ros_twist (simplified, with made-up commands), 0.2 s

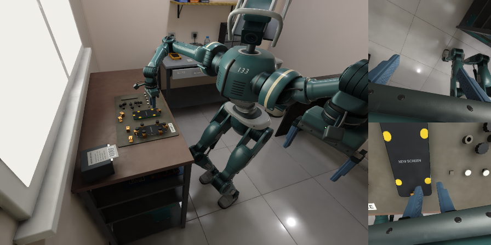R 384 -332 53, 0 0 -100, -7 -100 0, 27. L 304 464 318, 0 0 -100, 0 -100 0, 110. Base. Camera 736 529 649, -44 -64 -62, -84 54 4

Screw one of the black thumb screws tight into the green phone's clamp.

right_twist: {linear: {x: 0.137, y: -0.231, z: 0.000}, angular: {x: 0.01, y: 0.01, z: 0.47}}
right_gripper: {position: 0.027}
left_twist: {linear: {x: 0.000, y: 0.000, z: 0.000}, angular: {x: 0.00, y: 0.00, z: 0.00}}
left_gripper: {position: 0.110}
cmd_vel: {linear: {x: 0.000, y: 0.000}, angular: {z: 0.00}}
